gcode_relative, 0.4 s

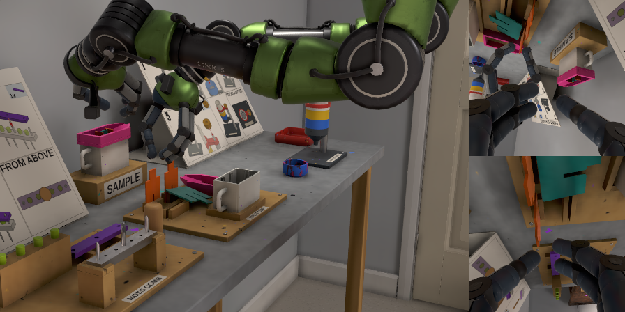R 575 89 120, -5 50 -86, -100 -9 0, 13, tips 0 -16 146, 12 14 147, -12 14 147. L 592 189 222, 34 -71 -62, 91 42 0, 18, tips 0 18 145, 12 -17 146, -12 -17 146. Camera -154 1020 435, 50 -82 -26, -85 -53 1

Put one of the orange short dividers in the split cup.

T1 G91 G1 X2.5 Y1.4 Z-24.7 A-0.4 B0.1 C-0.3 S13.2
T2 G91 G1 X-0.6 Y0.2 Z0.2 A0.0 B0.0 C0.0 S18.4
